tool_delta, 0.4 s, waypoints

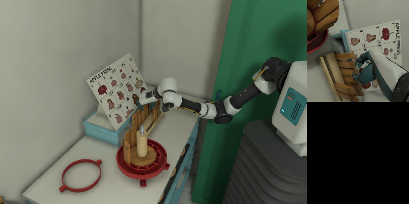R -15 697 1014, -1 87 50, -100 0 -3, 26, tips 15 26 124, 23 67 125, 6 67 125, -9 40 66, -21 39 60. Base. Camera 1727, 2 55 84, 100 -3 0

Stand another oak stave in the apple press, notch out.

R502501498500499500499t500500500m500501500l500500500 B576543391
